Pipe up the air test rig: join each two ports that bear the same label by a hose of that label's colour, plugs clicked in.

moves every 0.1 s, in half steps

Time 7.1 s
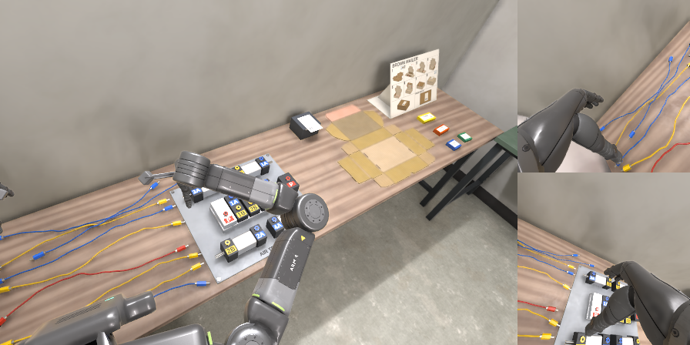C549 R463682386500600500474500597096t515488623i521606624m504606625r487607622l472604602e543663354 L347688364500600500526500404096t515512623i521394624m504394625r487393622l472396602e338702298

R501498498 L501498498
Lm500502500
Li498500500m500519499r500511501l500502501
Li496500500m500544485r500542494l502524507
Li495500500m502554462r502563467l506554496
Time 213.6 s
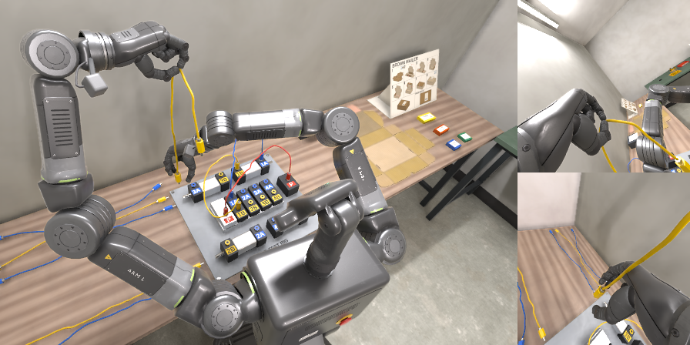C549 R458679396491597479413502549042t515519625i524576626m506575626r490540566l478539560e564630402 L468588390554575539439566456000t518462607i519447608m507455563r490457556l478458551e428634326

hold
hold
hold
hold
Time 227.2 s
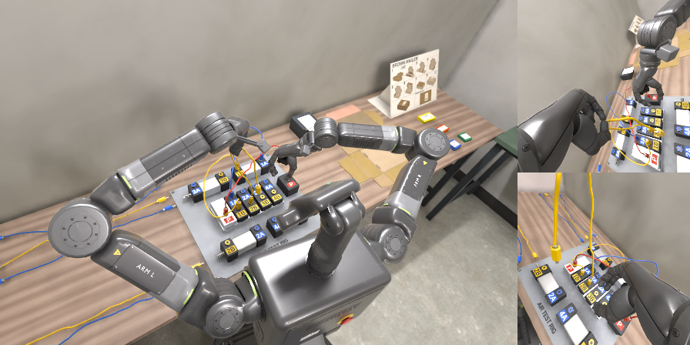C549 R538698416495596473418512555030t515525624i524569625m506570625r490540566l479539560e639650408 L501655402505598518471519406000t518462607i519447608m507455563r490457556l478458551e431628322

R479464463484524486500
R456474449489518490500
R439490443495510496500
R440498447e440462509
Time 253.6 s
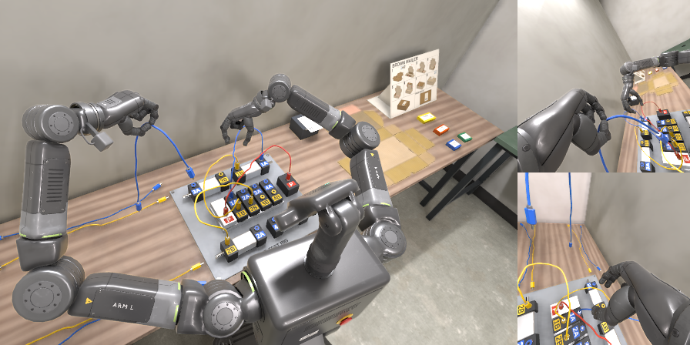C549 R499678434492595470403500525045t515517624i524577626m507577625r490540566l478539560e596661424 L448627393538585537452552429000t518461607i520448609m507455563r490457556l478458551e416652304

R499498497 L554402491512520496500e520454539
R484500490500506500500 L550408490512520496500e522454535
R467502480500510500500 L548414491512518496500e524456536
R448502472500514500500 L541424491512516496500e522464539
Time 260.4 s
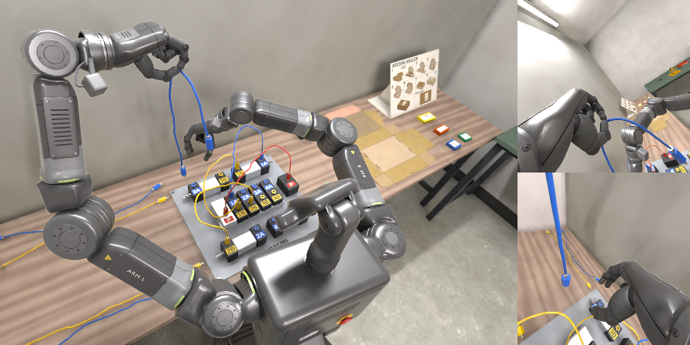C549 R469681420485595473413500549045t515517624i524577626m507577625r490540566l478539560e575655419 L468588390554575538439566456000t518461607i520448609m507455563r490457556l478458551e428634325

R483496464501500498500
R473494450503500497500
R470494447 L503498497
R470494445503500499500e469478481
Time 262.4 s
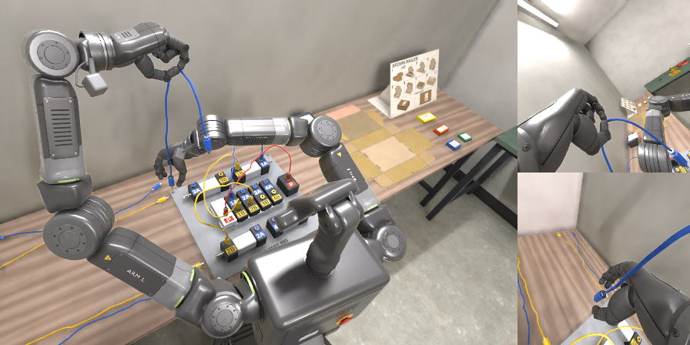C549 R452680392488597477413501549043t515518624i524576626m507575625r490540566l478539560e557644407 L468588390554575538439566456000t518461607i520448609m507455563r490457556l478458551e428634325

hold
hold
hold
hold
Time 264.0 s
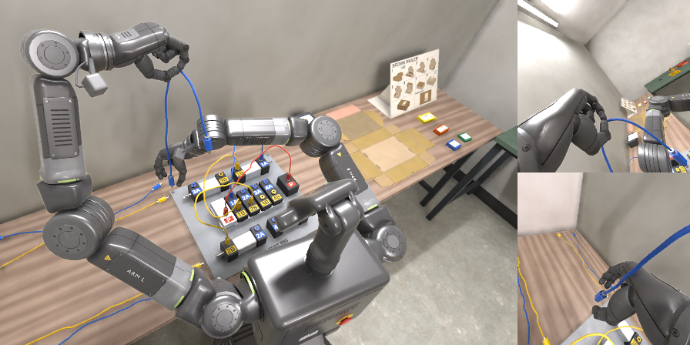C549 R452680392488597477413501549043t515518624i524576626m507575625r490540566l478539560e557644407 L468588390554575538439566456000t518461607i520448609m507455563r490457556l478458551e428634325

hold
hold
R505498498t500503500i500496500m500497500
R506500496502500501500t500504500i500494500m500495500
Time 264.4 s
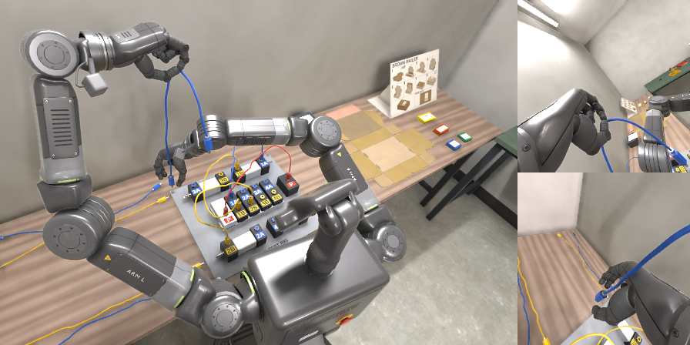C549 R452680392489597477413501549041t515518624i524575626m507575625r490540566l478539560e557644407 L468588390554575538439566456000t518461607i520448609m507455563r490457556l478458551e428634325

Rt500504500i500494500m500495500
Rt500504500i500494500m500495500
R504498499t500504500i500494500m500495500
Rt500504500i500494500m500495500
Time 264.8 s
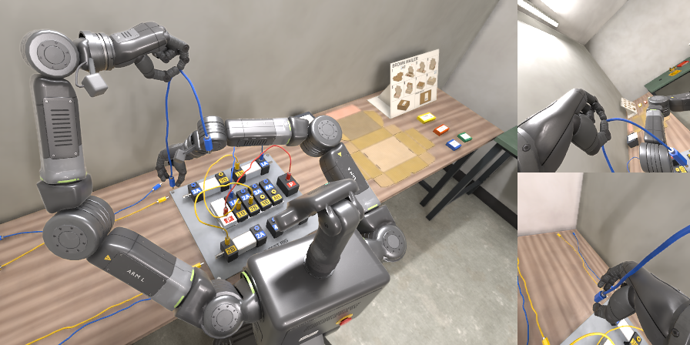C549 R452680392488597478413501549029t516523624i524567626m507568625r490540566l478539560e557643407 L468588390554575538439566456000t518461607i520448609m507455563r490457556l478458551e428634325

Rt499504500i500494500m500495500
Rt499504500i500494500m500495500
Rt500504500i500493500m500495500
Rt500505500i500493500m500495500
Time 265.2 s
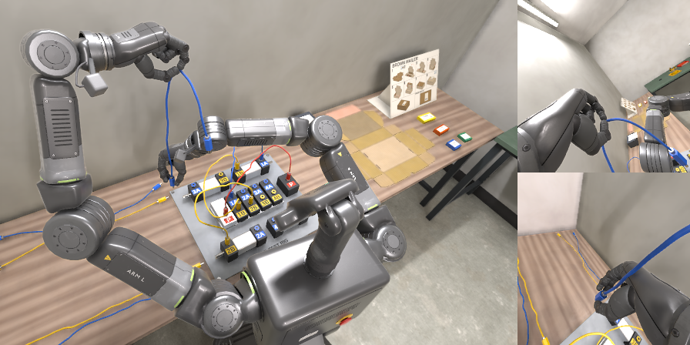C549 R452680392488597478413501549017t515528624i524559626m507561625r490540566l478539560e557643407 L468588390554575538439566456000t518461607i520448609m507455563r490457556l478458551e428634325

Rt500505500i500493499m500495500
Rt500505500i500494499m500495500
Rt500500499i500498500
Rt501509497i498496498m499496497r500500499l501500499
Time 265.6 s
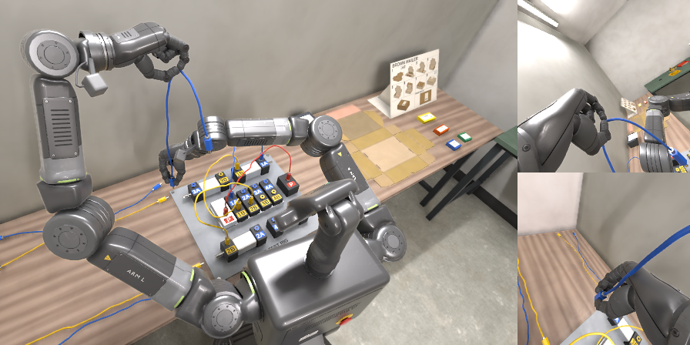C549 R452680392488597478413501549010t515530625i525553626m507557626r490540566l478539560e557643407 L468588390554575538439566456000t518461607i520448609m507455563r490457556l478458551e428634325

Rt502518494i497492497m499493496r500500497l501500497
Rt503525491i497489495m499491494
Rt502523492m499491495r500500497l501500497
Rm499490495r500500497l501501497
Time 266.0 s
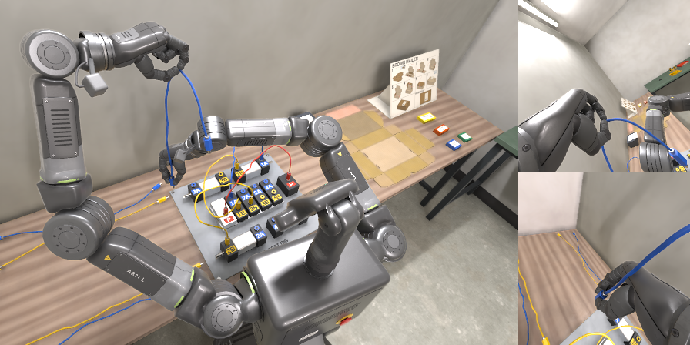C549 R452680392488597478413501549007t515533624i524552625m506557625r490540563l479539557e557643407 L468588390554575538439566456000t518461607i520448609m507455563r490457556l478458551e428634325

Rr500500497
Rr500500497l500500498
Rr500501497l500500498
hold
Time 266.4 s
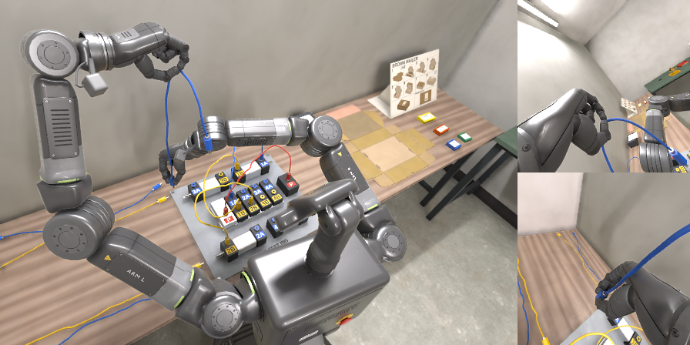C549 R452680392488597478413501549007t515533624i524552625m505557625r490540560l479540554e557643407 L468588390554575538439566456000t518461607i520448609m507455563r490457556l478458551e428634325

R506498500r500501498l500501498 L506498500
R521500512 L516502508499496504500
R541500527502498501500 L531506519496492505500
R565502544504496501500r500501499l500501499 L548508533492488506500
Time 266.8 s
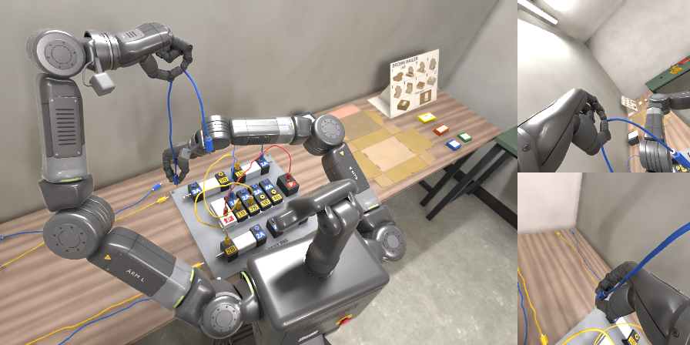C549 R456681395488597479413500549007t515533624i524552625m505557625r490541558l479541552e561644409 L470589392551577538439564453000t518461607i520448609m507455563r490457556l478458551e428633325

R583504554506496502500e579504536 L560512542489486509500
R590504559506496502500e586508534 L565514546489484509500
R590504559506496502500r499501499e585512530 L563514545490482509500
R589506561506496502500e586518526 L561514544490482509500
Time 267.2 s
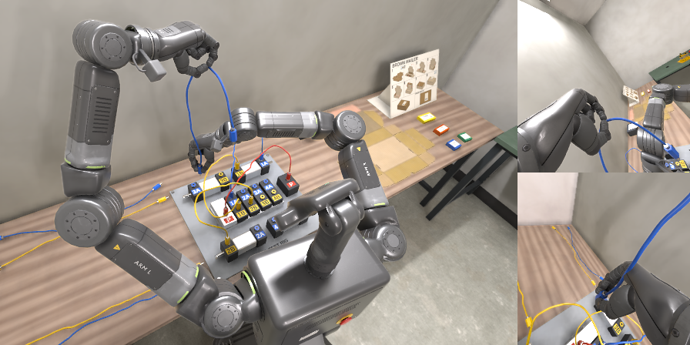C549 R473682408487598482411497546007t515533624i524552625m505557625r490542557l478541551e579646417 L482593402542583537442556441000t518461607i520448609m507455563r490457556l478458551e433629329

R589506561506496500500e588518520 L561514544489482509500
R589506561504496499500 L563514545489482509500
R589508561504496501500 L563516545489482509500
R586518557504496501500 L561528544489482509500
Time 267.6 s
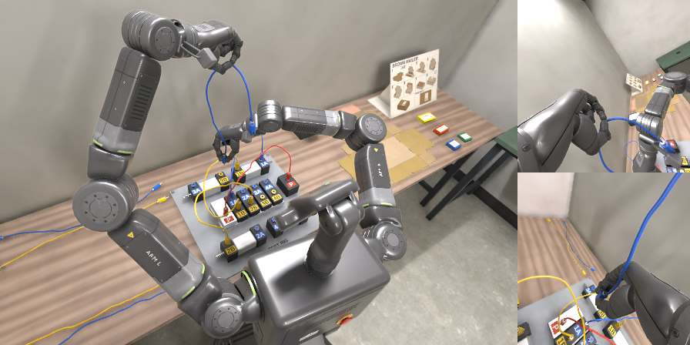C549 R491684421487598485410494544007t515533624i524552625m505557625r490542556l478541551e598651421 L494596412532588534447547429000t518461607i520448609m507455563r490457556l478458551e441623334

R581530554506496500500 L554540540490482509500
R567550544504496499500e565538501 L540558531490484509500
R551570535e553540499 L523578519489484509500e494504498
R531584521502498501500e537544502 L506594508489484507500e477512486
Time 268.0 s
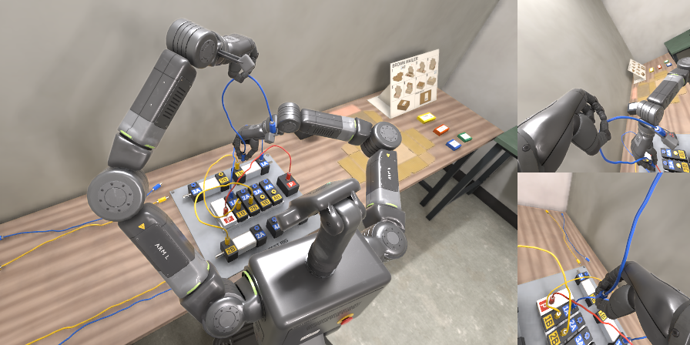C549 R506695432486598488409493541007t515533624i524552625m505557625r490542556l478541551e612660422 L503609419522593530453537420000t518461607i520448609m507455563r490457556l478458551e444622337

R517592512e522544503 L491598497491484507500e467518478
R508596503t501522492r500501499 L479604488491484507500e462522476
R501592498 L476600485491484507500e464522475
R499592496 L476600485489484509500e470520477
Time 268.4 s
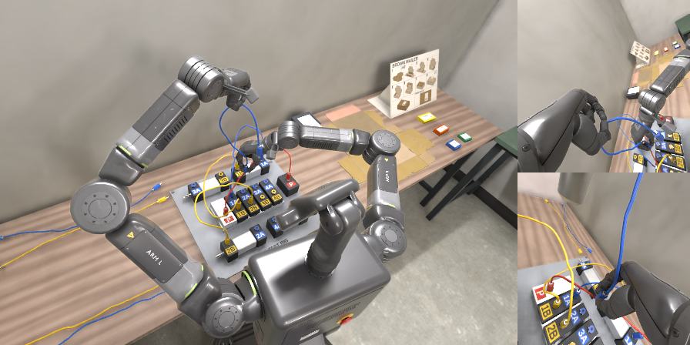C549 R508715434486598488409492541006t514533624i524552625m505557625r490543556l478541551e615669423 L499631418514596525462529412000t518461607i520448609m507455563r490457556l478458551e436626331

R501588498 L477596486489486509500e475518481
R503574499 L481582487492488506500e478516484
R501562498 L485568488494490504500e484512490
R501546498 L488550492494492504500e491508495
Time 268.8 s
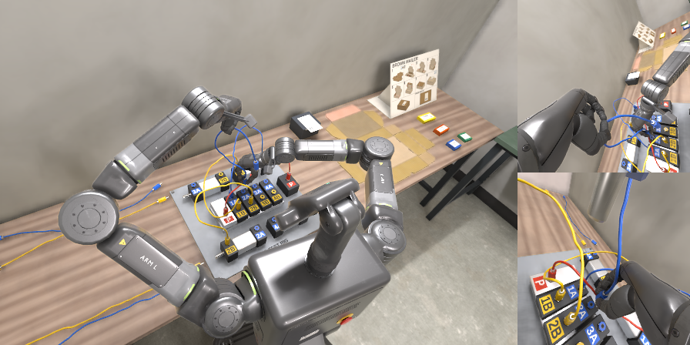C549 R508731433486598488409492541006t514533624i524552625m505557625r490543556l478541551e615676423 L495649416508598520469522407000t518461607i520448609m507455563r490457556l478458551e432629328

R501536498 L492538493494494504500
R501520498 L498520495
hold
hold
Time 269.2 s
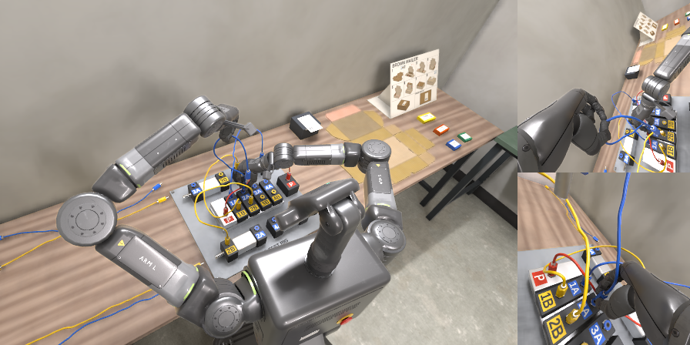C549 R508736434486598488409492541006t514533624i524552625m505557625r490543556l478541551e615679424 L493655415506598518471519406000t518461607i520448609m507455563r490457556l478458551e431630327

hold
hold
hold
R498496499 L501498498
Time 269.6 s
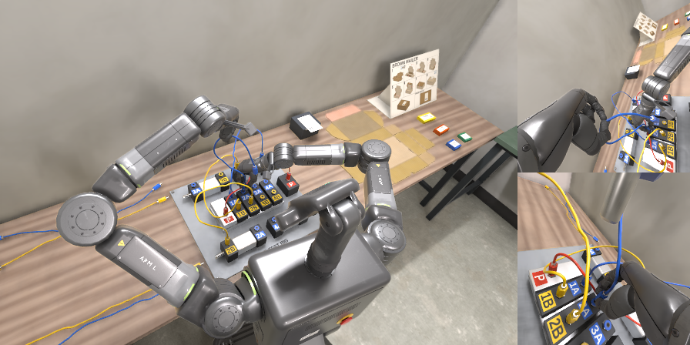C549 R508736433486598488409492541006t514533624i524552625m505557625r490543556l478541551e615679424 L493655415506598518471519406000t518461607i520448609m507455563r490457556l478458551e431630327

hold
hold
hold
R503502499501500498500
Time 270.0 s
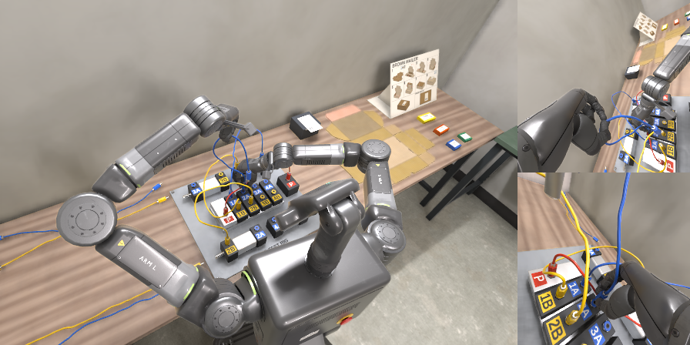C549 R508736434486598488409492541006t514533624i524552625m505557625r490543556l478541551e614679424 L493655415506598518471519406000t518461607i520448609m507455563r490457556l478458551e431630327

R503508499
R501510498
R501510498
R501510498
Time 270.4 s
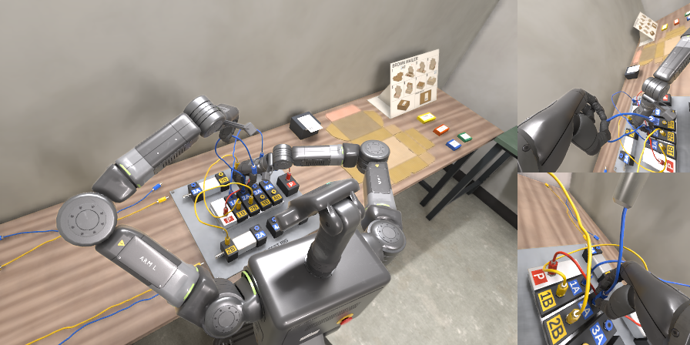C549 R508738434487598488409493541006t514533624i524552625m505557625r490543556l478541551e614680424 L493655415506598518471519406000t518461607i520448609m507455563r490457556l478458551e431630327

R503508499
R503506499
hold
R503504499499500497500
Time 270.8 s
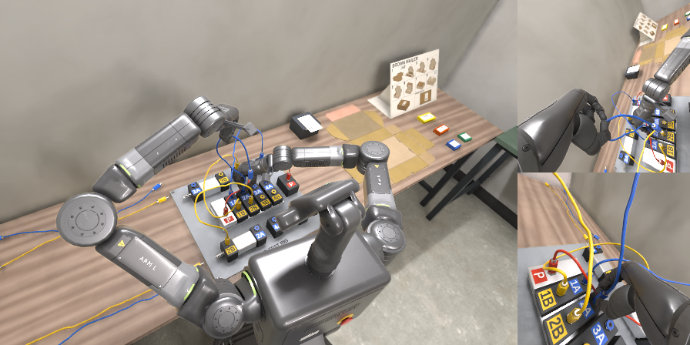C549 R508739433487598489409492541006t514533624i524552625m505557625r490543556l478541551e614681424 L493655415506598518471519406000t518461607i520448609m507455563r490457556l478458551e431630327

hold
hold
hold
R503508497
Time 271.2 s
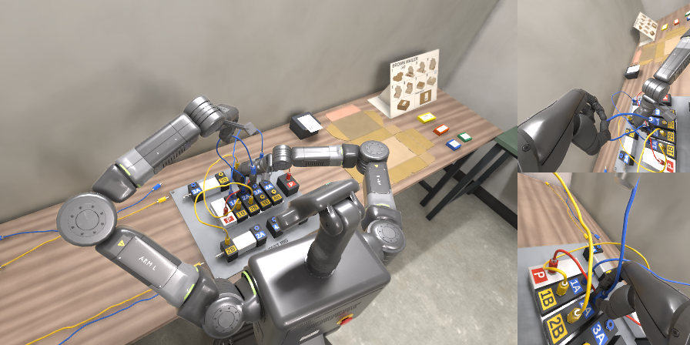C549 R508739433488599488409493541006t514533624i524552625m505557625r490543556l478541551e613680424 L493655415506598518471519406000t518461607i520448609m507455563r490457556l478458551e431630327

R505516498
R505520498
R504522499
R505526498t503522492i497489495m500489495
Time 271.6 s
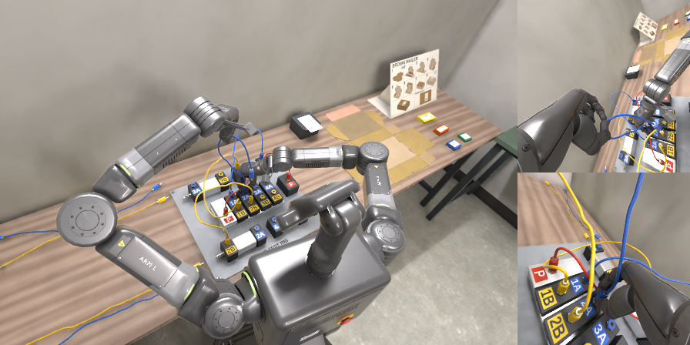C549 R508741433487598489409493540006t514533624i524552625m505557624r490543556l478541551e614682424 L493655415506598518471519406000t518461607i520448609m507455563r490457556l478458551e431630327

R507530498
R505526498
hold
hold
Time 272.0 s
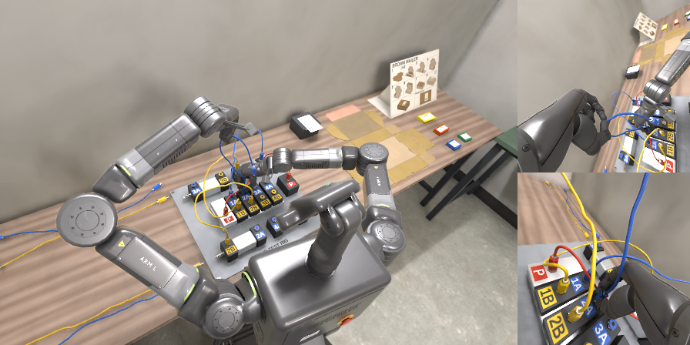C549 R508742434487598489409492541006t514534624i523552625m506557625r490543556l478541551e614682424 L493655414506598518471519406000t518461607i520448609m507455563r490457556l478458551e431630327

hold
L499498502
L499498504
hold
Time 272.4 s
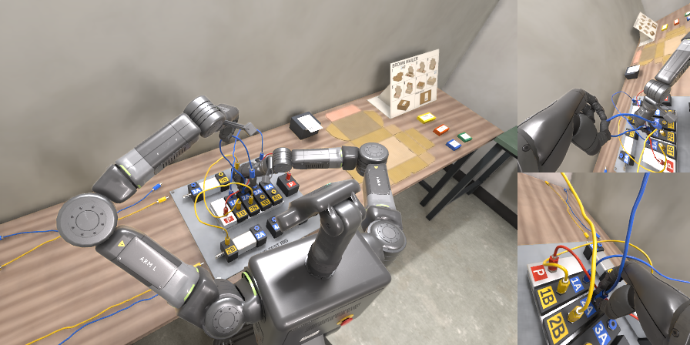C549 R508742434487598489409492541006t514534624i523552625m506557625r490543556l478541551e614682424 L493655415506598518471519406000t518461607i520448609m507455563r490457556l478458551e431630327

L499498502
hold
hold
hold
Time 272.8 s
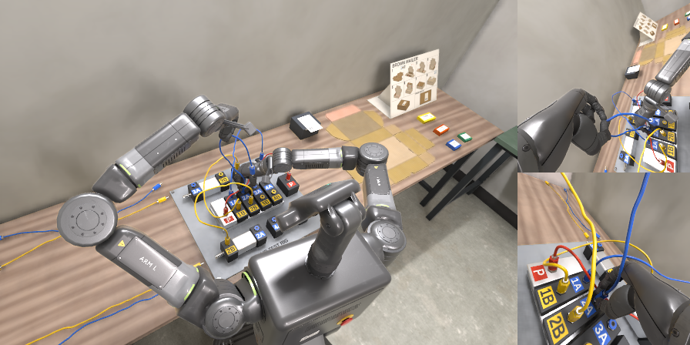C549 R508742434487598489409492541006t514534624i523552625m506557625r490543556l478541551e614682424 L493655415506598518471519406000t518461607i520448609m507455563r490457556l478458551e431630327

hold
hold
R505514498
R503508497
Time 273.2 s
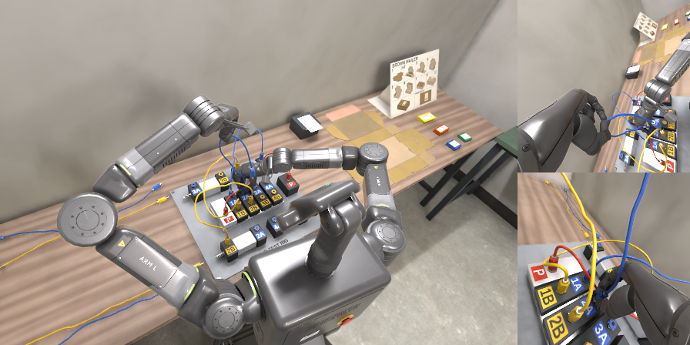C549 R508742434487598489409493541006t514534623i524552625m506558625r490543556l478541551e614682424 L493655415506598518471519406000t518461607i520448609m507455563r490457556l478458551e431630327

R501502498
R501496498
R501496498 L501498498
R501496498
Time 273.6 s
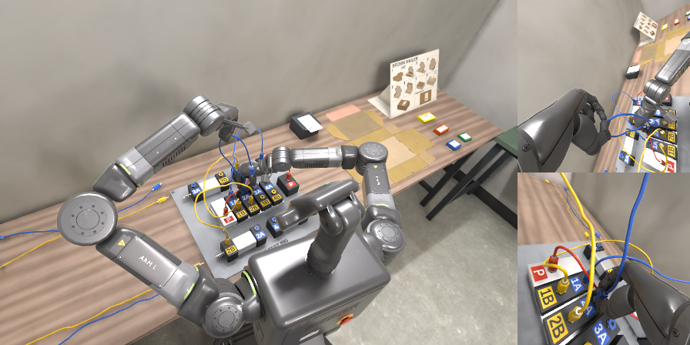C549 R508742434488599488409494541006t514534624i523552625m506558625r490543556l478541551e613682424 L493655415506598518471519406000t518461607i520448609m507455563r490457556l478458551e431630327

hold
hold
hold
hold
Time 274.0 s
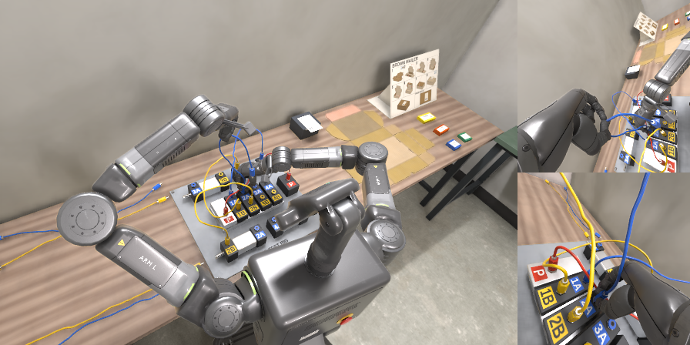C549 R508742434488599488409494541006t514534624i523552625m506558625r490543556l478541551e613682424 L493655415506598518471519406000t518461607i520448609m507455563r490457556l478458551e431630327

hold
hold
Rt503521493i498490496m499489495
Rt502512496i499498498m500496497r500499502l500499501
